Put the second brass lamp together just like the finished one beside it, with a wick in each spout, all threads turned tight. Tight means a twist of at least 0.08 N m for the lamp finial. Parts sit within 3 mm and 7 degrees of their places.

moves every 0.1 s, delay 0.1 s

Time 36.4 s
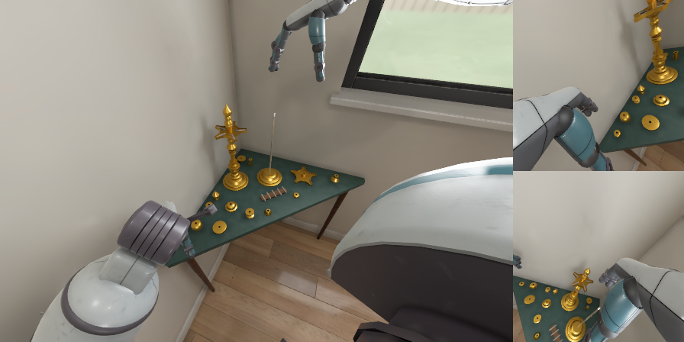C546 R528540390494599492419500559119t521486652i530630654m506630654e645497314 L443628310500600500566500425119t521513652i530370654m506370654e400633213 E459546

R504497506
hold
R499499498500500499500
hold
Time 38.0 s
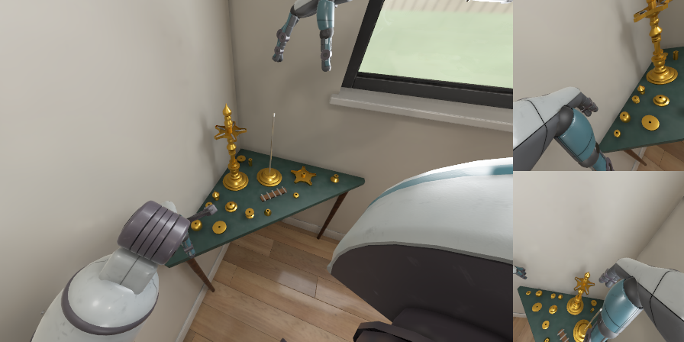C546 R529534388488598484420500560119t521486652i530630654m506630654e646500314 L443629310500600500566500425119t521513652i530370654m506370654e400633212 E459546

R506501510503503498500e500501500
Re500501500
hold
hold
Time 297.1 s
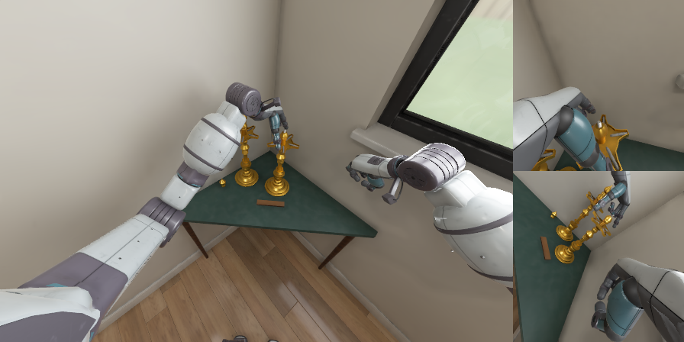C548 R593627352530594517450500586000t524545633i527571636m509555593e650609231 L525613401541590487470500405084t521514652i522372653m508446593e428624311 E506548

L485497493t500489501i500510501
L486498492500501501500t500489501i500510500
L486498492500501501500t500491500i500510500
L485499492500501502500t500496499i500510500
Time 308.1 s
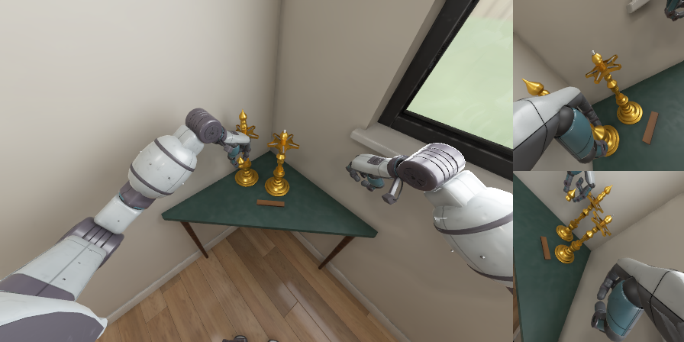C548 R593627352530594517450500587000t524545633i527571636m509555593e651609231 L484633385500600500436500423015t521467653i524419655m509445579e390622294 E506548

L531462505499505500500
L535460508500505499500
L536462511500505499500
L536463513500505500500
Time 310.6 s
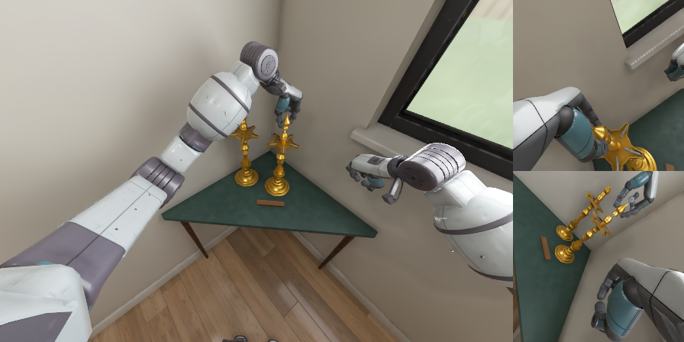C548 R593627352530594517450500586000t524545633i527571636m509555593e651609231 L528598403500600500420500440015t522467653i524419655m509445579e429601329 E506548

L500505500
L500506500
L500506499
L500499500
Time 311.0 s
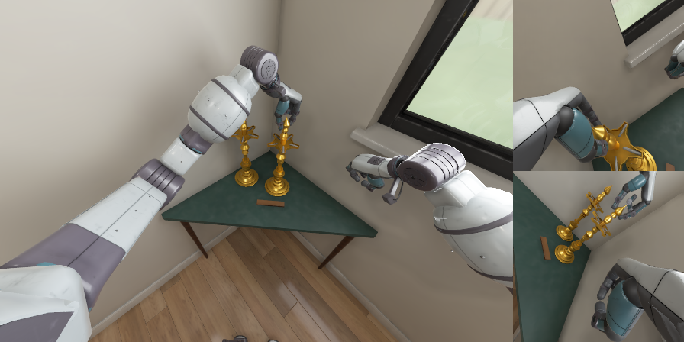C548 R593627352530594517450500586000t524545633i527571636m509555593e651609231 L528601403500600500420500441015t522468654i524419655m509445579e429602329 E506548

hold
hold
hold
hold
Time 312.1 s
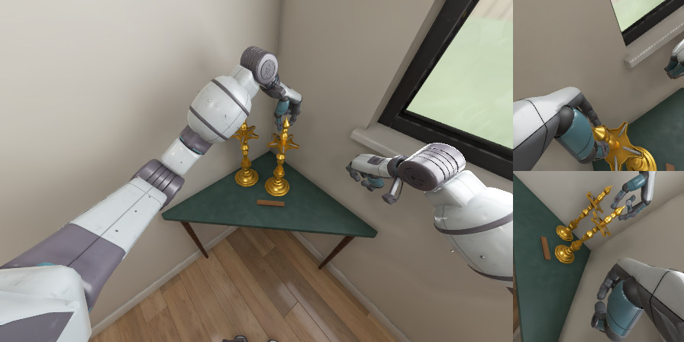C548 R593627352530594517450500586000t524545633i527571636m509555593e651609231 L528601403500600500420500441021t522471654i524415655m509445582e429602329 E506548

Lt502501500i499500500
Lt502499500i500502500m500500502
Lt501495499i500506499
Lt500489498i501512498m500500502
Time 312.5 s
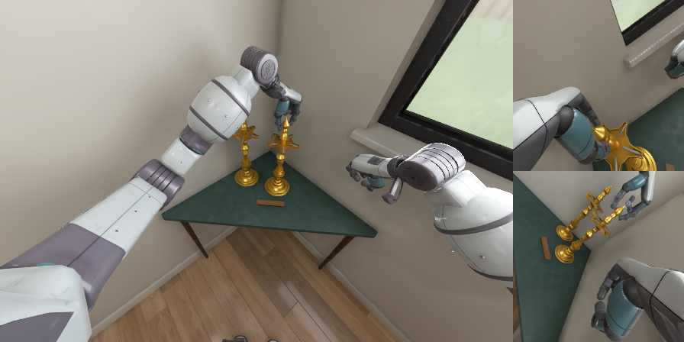C548 R593627352530594517450500586000t524545633i527571636m509555593e651609231 L528601403500600500420500440021t524471654i523415655m509445585e429602329 E506548

Lt500486498i502514498
Lt497488498
Lt496488498
Lt495488498i504512497
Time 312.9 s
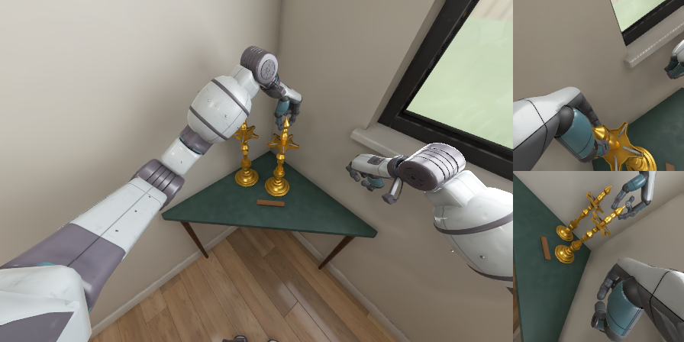C548 R593627352530594517450500586000t524545633i527571636m509555593e651609231 L528600403500600500420500440015t523468654i523419655m509445586e429602329 E506548

Lt494487498i506513497m500500501
Lt493485498i507514497
Lt494484498i507514497
Lt495483498i505515496
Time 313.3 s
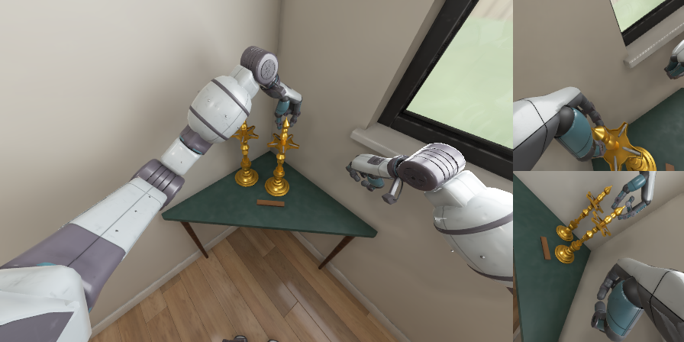C548 R593627352530594517450500586000t524545633i527571636m509555593e651609231 L528600403500600500420500441013t514467654i531421656m509445587e429602329 E506548

Lt497482498i503515496
Li501515497
Lt495496500i504503500
Lt495500500i505499500
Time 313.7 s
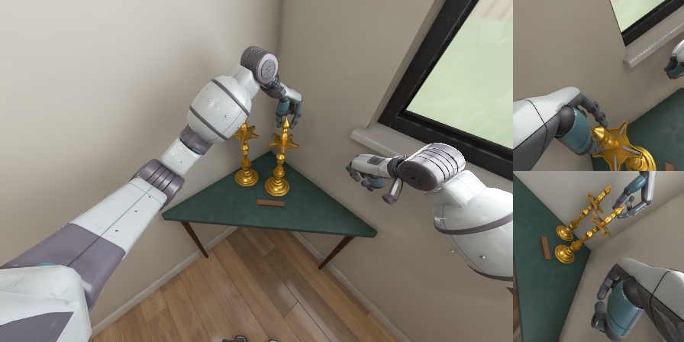C548 R593627352530594517450500586000t524545633i527571636m509555593e651609231 L528600403500600500420500441003t505460654i541427655m509445587e429602329 E506548

Lt496502500i503497500
Lt503506500i498493500
Lt512510500i488490500
Lt520511500i481490500
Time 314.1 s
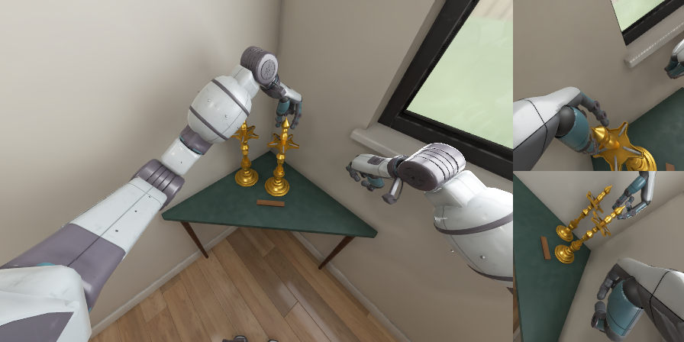C548 R593627352530594517450500586000t524545633i527571636m509555593e650609230 L528601403500600500420500440009t503463654i542423655m509445587e429602328 E506548

Lt519508500i482494500
Lt512500499i490501499
Lt505492498i497509498
Lt501486498i501514498
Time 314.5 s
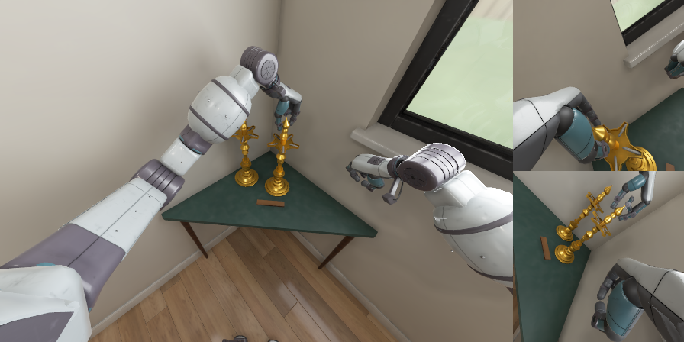C548 R593627352530594517450500586000t524545633i527571636m509555593e651609231 L528601403500600500420500440019t524470654i523416655m509445587e429602329 E506548

Lt498487498i502513498
Lt497488498
Lt496488498i504512497
Lt495487498i505512497
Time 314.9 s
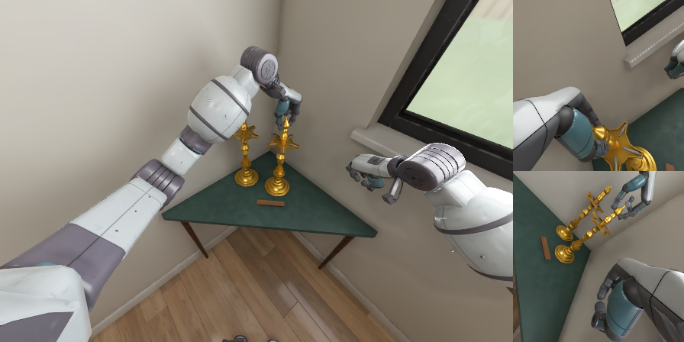C548 R593627352530594517450500586000t524545633i527571636m509555593e651609231 L528600403500600500420500440015t522468654i523419655m509445587e429602329 E506548

Lt494486498i507513497
Lt494484498i507514497
Lt495483498i506515497
Lt497483498i504516496
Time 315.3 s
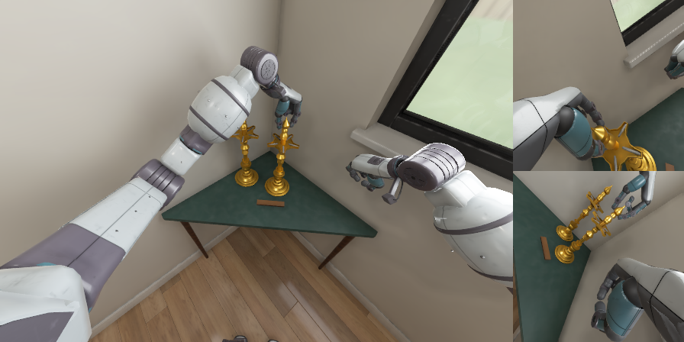C548 R593627352530594517450500586000t524545633i527571636m509555593e651609231 L528600403500600500420500440012t512465654i534422656m509445587e429602329 E506548

Lt499483498i501515496
Lt496495500i504504500
Lt495499500i504500500
Lt495501500i504498500
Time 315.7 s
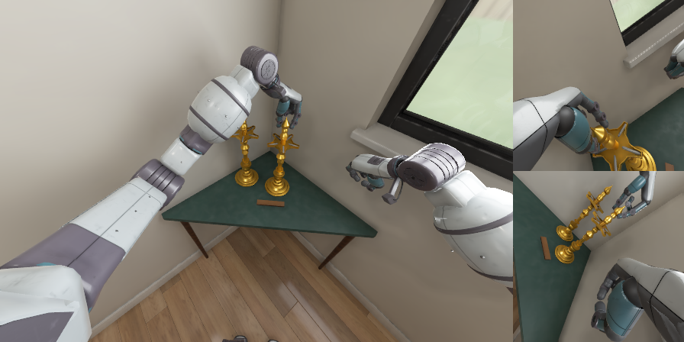C548 R593627352530594517450500586000t524545633i527571636m509555593e651609231 L528600403500600500420500440004t504460654i542427655m509445587e429602329 E506548

Lt500504500i500495500
Lt508509500i492491500
Lt518511500i484490500
Lt521509500i481492500
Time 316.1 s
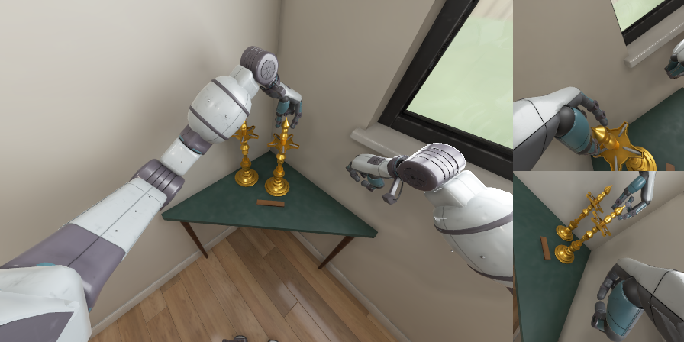C548 R593627352530594517450500586000t524545633i527571636m509555593e651609231 L528601403500600500420500440012t506465654i539420655m509445587e429602329 E506548

Lt515503499i487498500
Lt507495499i494506499
Lt502488498i500512498
Lt501486498i502513498
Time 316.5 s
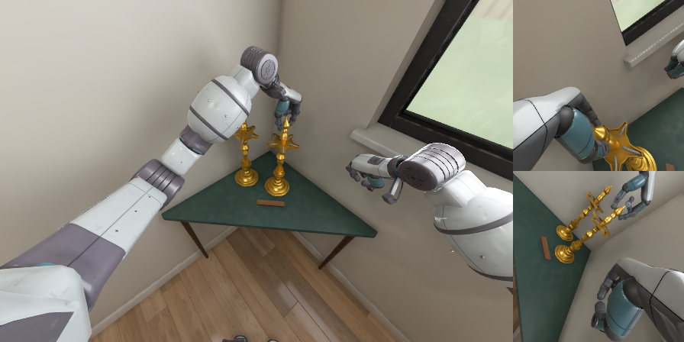C548 R593627352530594517450500586000t524545633i527571636m509555593e651609231 L528601403500600500420500440017t524469654i523418655m509445587e429602329 E506548

Lt498488498i502512498
Lt496488497i502512497
Lt494488498i504512497
Lt493487498i506513497
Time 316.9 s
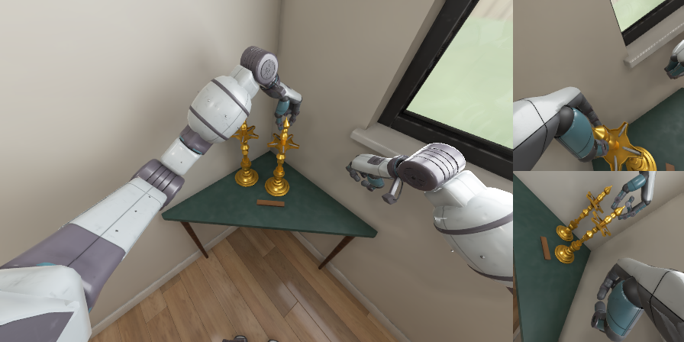C548 R593627352530594517450500586000t524545633i527571636m509555593e651609231 L528600403500600500420500441015t522468654i524419655m509445587e429602329 E506548

Lt493485498i507514497
Lt494483498i507515497
Lt496483498i505515496
L500501501t498483498i503515496
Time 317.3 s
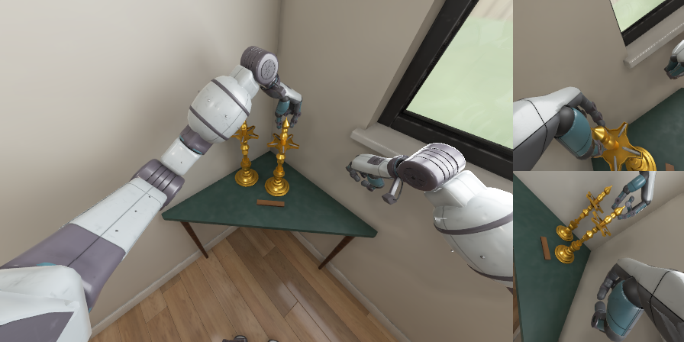C548 R593627352530594517450500586000t524545633i527571636m509555593e651609231 L528600403500600500420500441010t510464654i535423656m509445587e429602329 E506548

Lt501484498i500514496
Lt496497500i504502500
Lt495501500i505498500
Lt497503500i502496500
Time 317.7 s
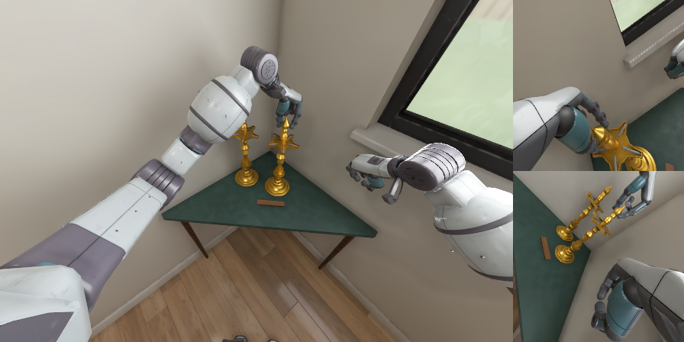C548 R593627352530594517450500586000t524545633i527571636m509555593e651609231 L528600403500600500420500440003t503460654i542428655m509445587e429602329 E506548

Lt504507500i496492500
Lt514510500i487490500
Lt521510500i481491500
Lt518506499i484496500
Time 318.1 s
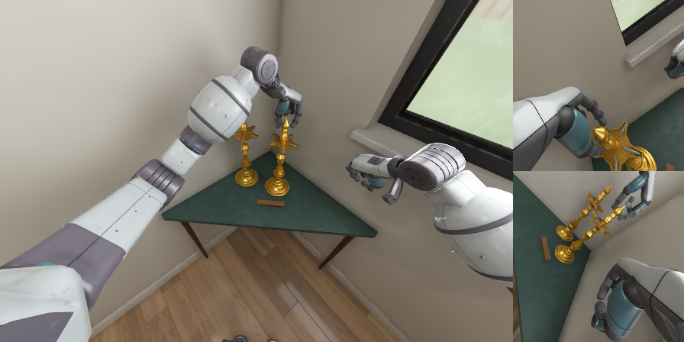C548 R593627352530594517450500586000t524545633i527571636m509555593e651609231 L528601403500600500420500440016t510467654i535418655m509445587e429602329 E506548

Lt510498499i491503500
Lt504491499i498510499
Lt501486498i501513498
Lt498488498i502512497
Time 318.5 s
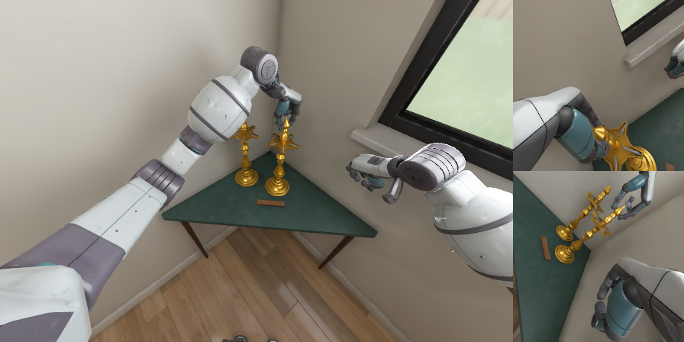C548 R593627352530594517450500586000t524545633i527571636m509555593e651609231 L528601403500600500420500440016t524469653i523419655m509445587e429602329 E506548

Lt497488498
Lt496488498i504512497
Lt495487498i506512497
Lt494486498i507513497
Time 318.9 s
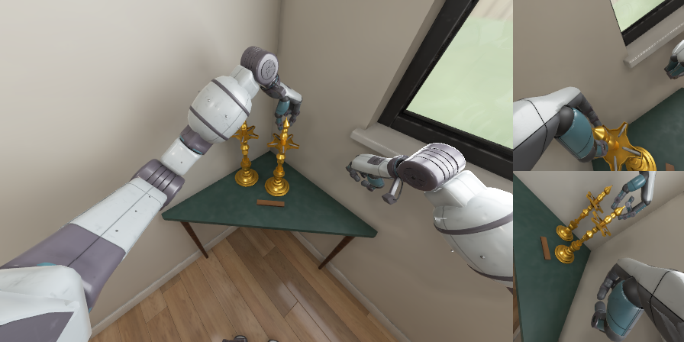C548 R593627352530594517450500586000t524545633i527571636m509555593e650609231 L528601403500600500420500440015t520468654i525419655m509445587e429602329 E506548

Lt494484498i507514497
Lt495483498i506515497
Lt497482499i504516497
Lt499483499
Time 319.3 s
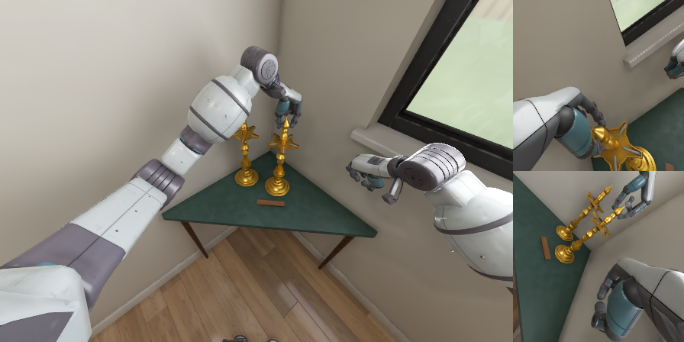C548 R593627352530594517450500586000t524545633i527571636m509555593e651609231 L528600403500600500420500440009t509463654i537424655m509445587e429602329 E506548

Lt495496500i503503500
Lt495500499i504499499
Lt496501499i504497499
Lt501505500i499494500
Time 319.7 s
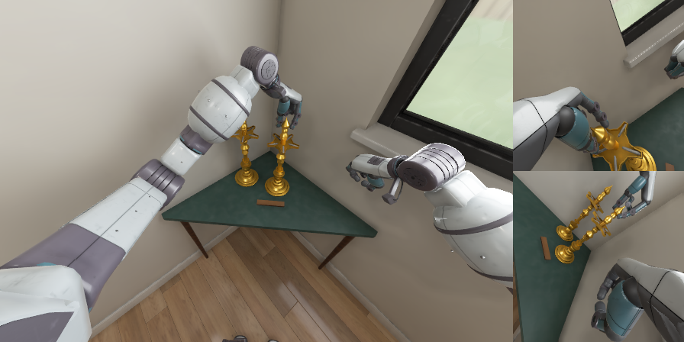C548 R593627352530594517450500586000t524545633i527571636m509555593e651609231 L528601403500600500420500440004t502460654i543427655m509445587e429602329 E506548

Lt510509500i490490500
Lt519511500i482490500
Lt521508500i482493500
Lt514502499i489500500
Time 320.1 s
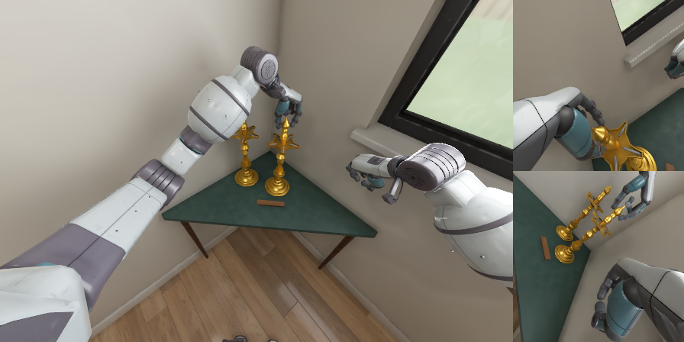C548 R593627352530594517450500586000t524545633i527571636m509555593e651609231 L528601403500600500420500440018t515469654i531416655m509445587e429602329 E506548

Lt506493499i496507500
Lt501487498i500513498
Lt498487498i502513498
Lt497488498i502512497
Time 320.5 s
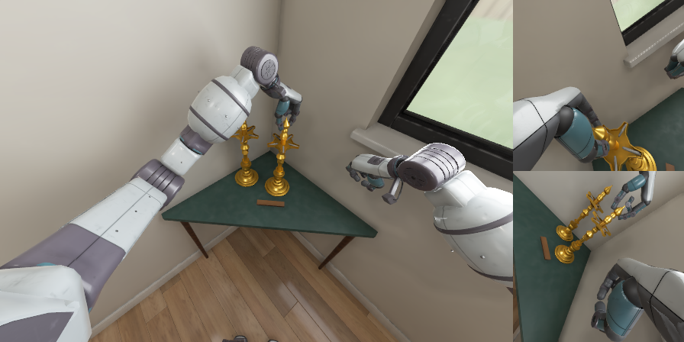C548 R593627352530594517450500586000t524545633i527571636m509555593e651609231 L528601403500600500420500441016t524468654i523419655m509445587e429602329 E506548

Lt496488498i503512497
Lt495487498i504512497
Lt494486498i506513497
Lt494484498i507514497
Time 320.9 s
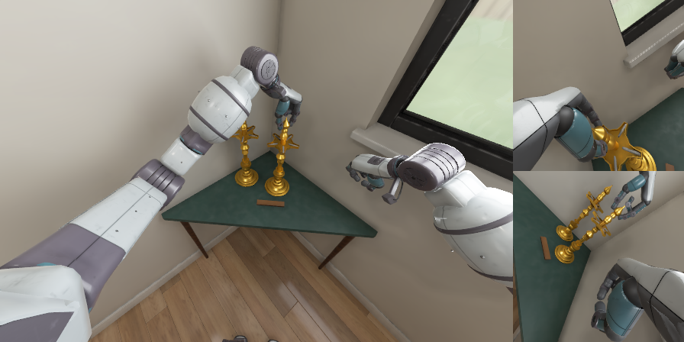C548 R593627352530594517450500586000t524545633i527571636m509555593e650609231 L528601403500600500420500440015t519468654i526420655m509445587e429602329 E506548

Lt495483498i507515497
Lt496483498i505515497
Lt498483498i502515496
Lt495494499i504504499
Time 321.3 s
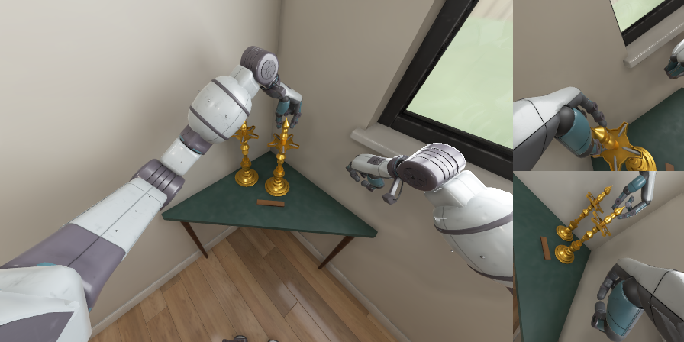C548 R593627352530594517450500586000t524545633i527571636m509555593e651609231 L528600403500600500420500441007t508463654i538425656m509445587e429602329 E506548

Lt495498500i504501500
Lt495501500i505498500
L500501501t499503500i502496500
Lt507507500i494492500
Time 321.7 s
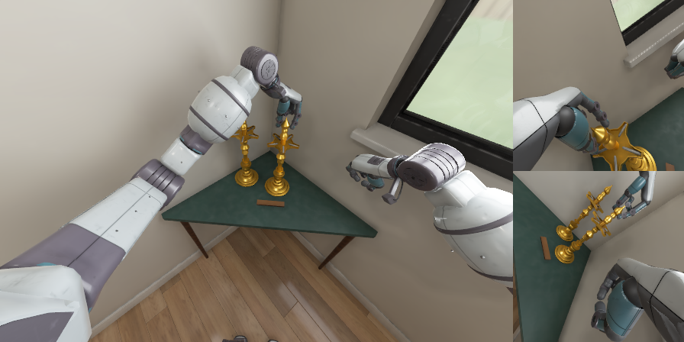C548 R593627352530594517450500586000t524545633i527571636m509555593e650609231 L528601403500600500420500440005t501461654i544426655m509445587e429602329 E506548

Lt516510500i485490500
Lt521510500i480491500
Lt516505499i485496500
Lt509497499i493504499
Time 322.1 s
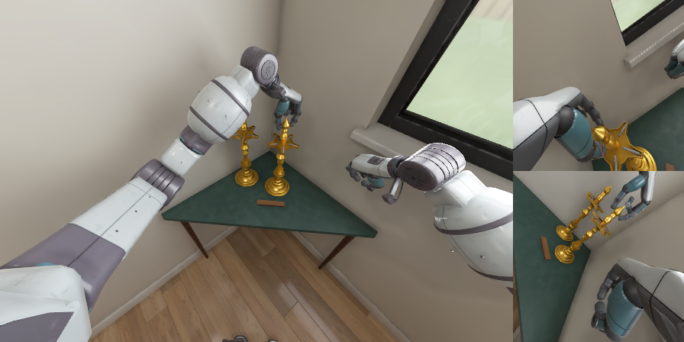C548 R593627352530594517450500586000t524545633i527571636m509555593e651609231 L528601403500600500420500440020t519471654i527415655m509445587e429602329 E506548

Lt503489498i499511498
Lt501486498i501514498
Lt498488498i502512498
Lt497488498
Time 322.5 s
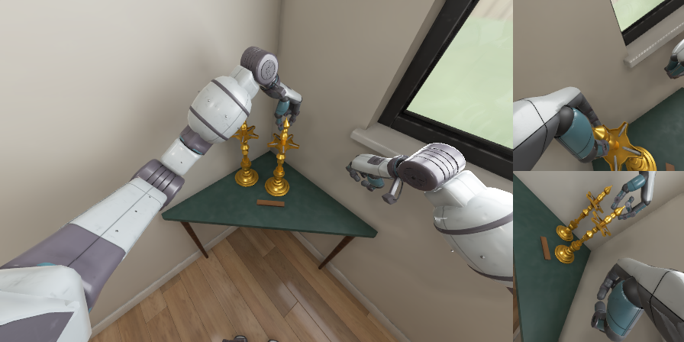C548 R593627352530594517450500586000t524545633i527571636m509555593e651609231 L528601403500600500420500441015t524468653i523419655m509445587e429602329 E506548

Lt495488498i504512497
Lt494487498i506513497
Lt493485498i507513497
Lt494484498i507514497
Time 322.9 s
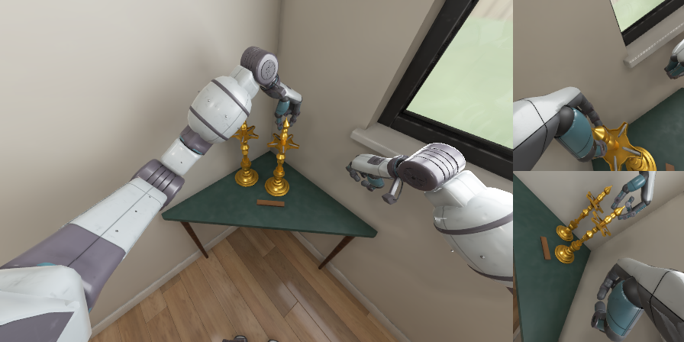C548 R593627352530594517450500586000t524545633i527571636m509555593e651609231 L528601403500600500420500440015t517467654i528420656m509445587e429602329 E506548

Lt495483498i505515497
Lt497482498i503516496
Li501515496
Lt495496500i504502500
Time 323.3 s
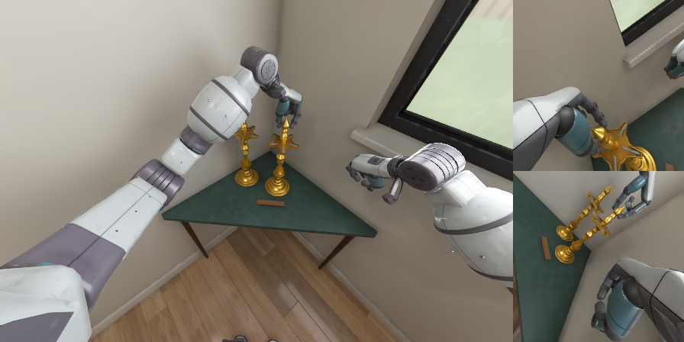C548 R593627352530594517450500586000t524545633i527571636m509555593e651609231 L528600403500600500420500441006t506462654i539426655m509445587e429602329 E506548

Lt495500500i505498500
Lt496502500
Lt503506500i498493500
Lt513510500i489490500
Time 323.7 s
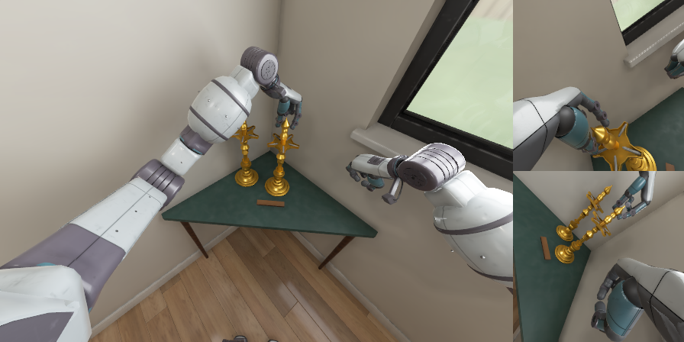C548 R593627352530594517450500586000t524545633i527571636m509555593e651609231 L528601403500600500420500440006t500461654i544425655m509445587e429602328 E506548

Lt520510500i481490500
Lt519508499i482494500
Lt512500499i490501500
L500501500t505492499i497509499
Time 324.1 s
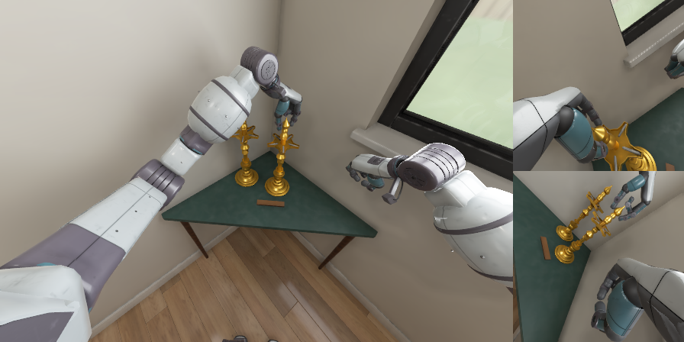C548 R593627352530594517450500586000t524545633i527571636m509555593e651609231 L528601403500600500420500440021t522471654i524415655m509445587e429602329 E506548

Lt502486498i501514498
Lt498487498i502513497
Lt497488498
Lt496488498i504512497
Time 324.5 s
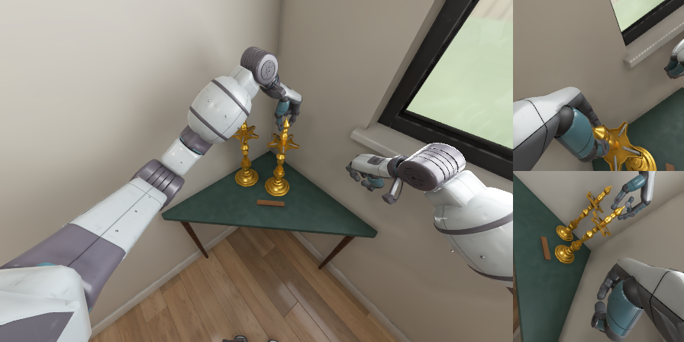C548 R593627352530594517450500586000t524545633i527571636m509555593e651609231 L528601403500600500420500441015t523468654i523419655m509445587e429602329 E506548

Lt495487498i505512497
Lt494486498i506513497
Lt494484498i506514497
Lt495483498i506515497
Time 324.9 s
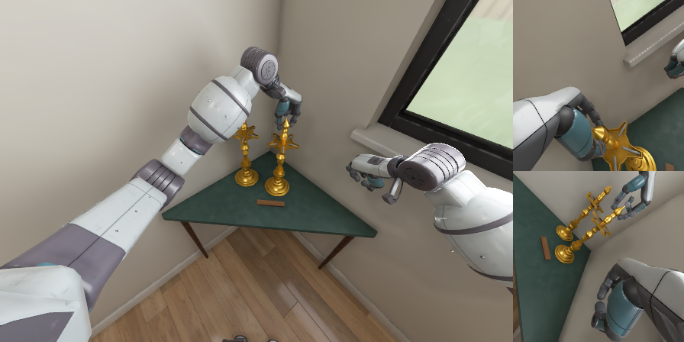C548 R593627352530594517450500586000t524545633i527571636m509555593e651609231 L528601403500600500420500440014t515466654i530420656m509445587e429602329 E506548

Lt496483498i504516496
Lt499483498i502515496
Lt496495500i504504500
Lt495499500i504500500
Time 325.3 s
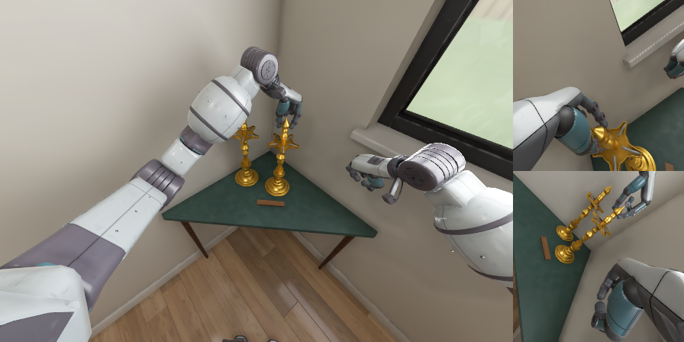C548 R593627352530594517450500586000t524545633i527571636m509555593e651609231 L528601402500600500420500441004t505460654i540427655m509445587e429602329 E506548

Lt495501500i504498500
Lt500504500i500495500
Lt509508500i493491500
Lt518511500i484489500
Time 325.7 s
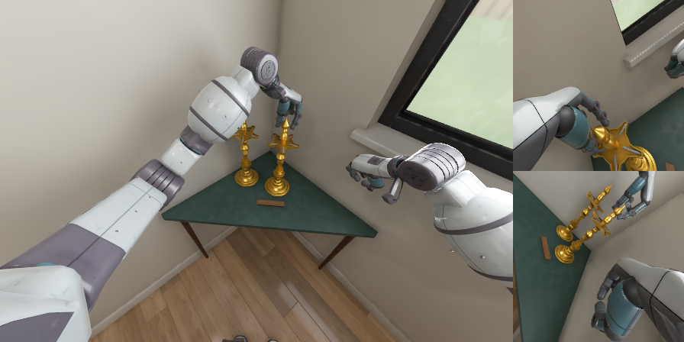C548 R593627352530594517450500586000t524545633i527571636m509555593e650609230 L528601403500600500420500440007t502462654i543424655m509445587e429602328 E506548

Lt521509499i481492500
Lt515503499i486498500
Lt507495499i494506499
Lt502488498i500512498
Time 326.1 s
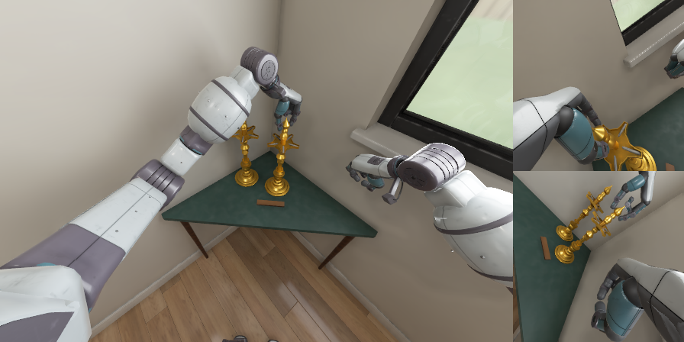C548 R593627352530594517450500586000t524545633i527571636m509555593e651609231 L528601403500600500420500440020t524471653i523415655m509445587e429603329 E506548

Lt501487498i502514498
Lt498488498i502512498
Lt496488498i503512497
Lt495488498i505512497
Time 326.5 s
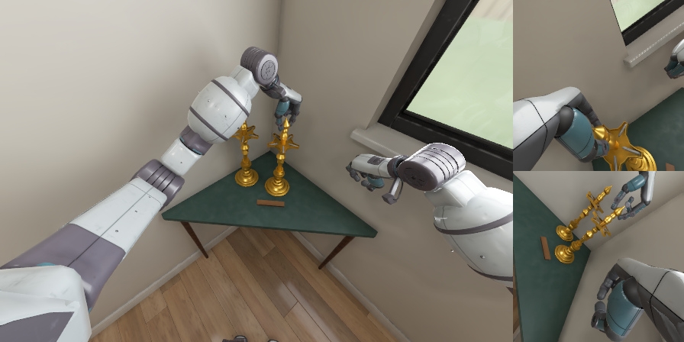C548 R593627352530594517450500586000t524545633i527571636m509555593e651609231 L528601403500600500420500441015t523468654i523419656m509445587e429603329 E506548

Lt493486498i506513497
Lt494485498i507514497
Lt494483498i506515497
Lt496483498i505515496
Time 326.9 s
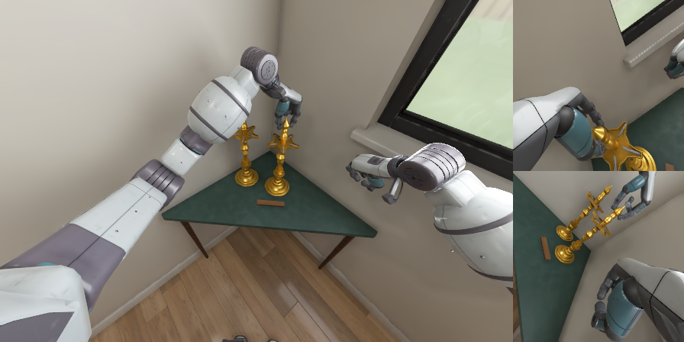C548 R593627352530594517450500586000t524545633i527571636m509555593e651609231 L528601403500600500420500441013t514466654i532421656m509445587e429602329 E506548

Lt498483498i502515496
Lt501484498i500514496
Lt496497500i504502500
Lt495500500i505498500
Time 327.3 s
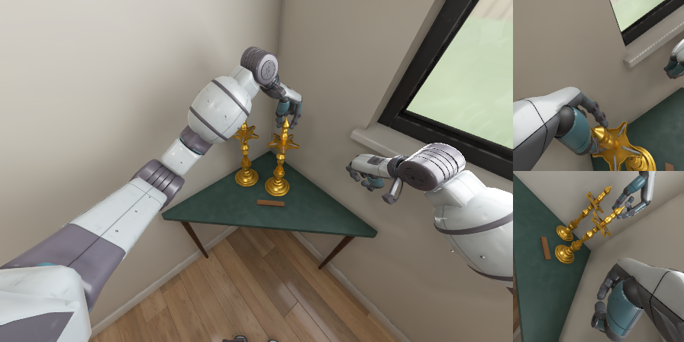C548 R593627352530594517450500586000t524545633i527571636m509555593e651609231 L528601402500600500420500441003t505460653i541428655m509445587e429602329 E506548

Lt497503500i502496500
Lt504507500i496492500
Lt514510500i487490500
Lt521510500i481491500
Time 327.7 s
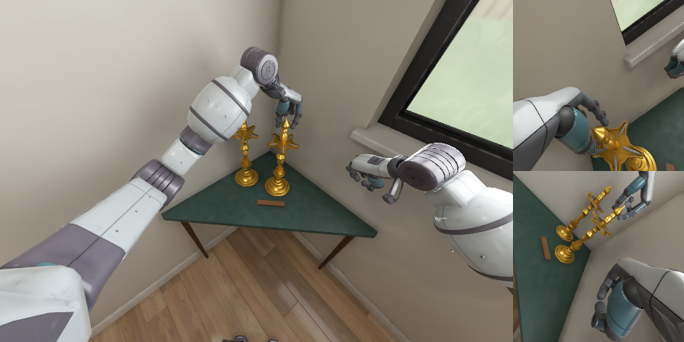C548 R593627352530594517450500586000t524545633i527571636m509555593e650609231 L528601403500600500420500440010t504464654i541422655m509445587e429602328 E506548

Lt518506500i484496500
Lt510498499i491503500
Lt504491499i498510499
Lt501486498i501513498
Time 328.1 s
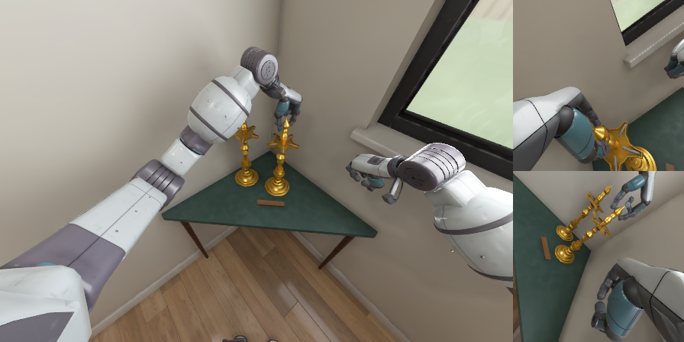C548 R593627352530594517450500586000t524545633i527571636m509555593e651609231 L528601403500600500420500440018t524470654i523417655m509445587e429602329 E506548

Lt498488498i502512498
Lt497488497i502512497
Lt496488498i504512497
Lt495487498i506513497
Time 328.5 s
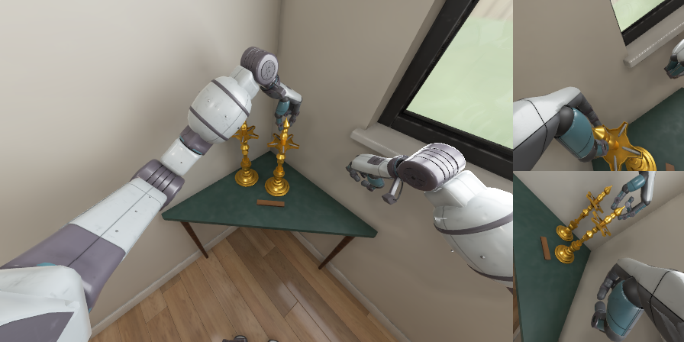C548 R593627352530594517450500586000t524545633i527571636m509555593e651609231 L528601403500600500420500440015t522468654i524419656m509445587e429603329 E506548

Lt493486498i507513497
Lt494484498i507514497
Lt495483498i505515496
Lt497483498i503516496
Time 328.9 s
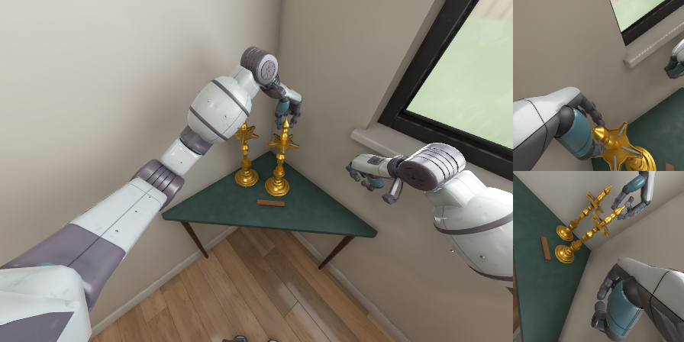C548 R593627352530594517450500586000t524545633i527571636m509555593e651609231 L528601403500600500420500440011t512465654i534422656m509445587e429603329 E506548

Lt500483498i501515496
Lt496496500i504503500
Lt495499500i505499500
Lt496501500i504497500
